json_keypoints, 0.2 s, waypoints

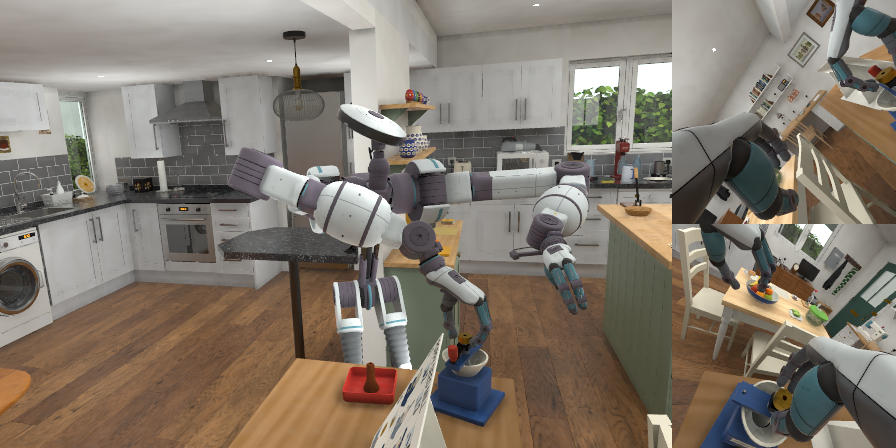R 722 25 180, 1 0 -100, 79 61 1, 39, tips 21 28 153, 34 88 154, 9 87 154. L 744 299 229, 57 7 -82, -75 44 -49, 45, tips 22 -25 153, 34 -91 154, 9 -91 155. Base. Camera 1728 -460 691, -96 18 -20, 19 98 -5
{"right": {"points": [720.5, 25.1, 299.9, 698.4, 6.9, 179.7, 744.7, 42.8, 180.0], "thumb": [21.0, 28.5, 153.0], "index": [34.1, 87.6, 154.2], "middle": [9.2, 87.4, 154.3]}, "left": {"points": [675.5, 290.1, 327.1, 719.5, 313.2, 213.1, 768.7, 284.6, 245.0], "thumb": [21.6, -25.1, 153.2], "index": [33.7, -90.7, 154.4], "middle": [9.5, -90.6, 154.5]}, "base": [0.0, 0.0, 0.000]}

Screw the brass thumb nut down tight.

{"right": {"points": [720.5, 25.2, 300.9, 702.2, 10.2, 180.7, 740.8, 39.6, 181.0], "thumb": [21.1, 35.0, 153.0], "index": [34.1, 82.1, 154.2], "middle": [9.2, 80.8, 154.3]}, "left": {"points": [675.5, 290.0, 327.0, 719.4, 313.3, 212.9, 768.9, 284.4, 245.0], "thumb": [21.7, -24.9, 153.2], "index": [33.7, -90.6, 154.4], "middle": [9.5, -90.5, 154.5]}, "base": [-0.1, -0.1, 0.000]}
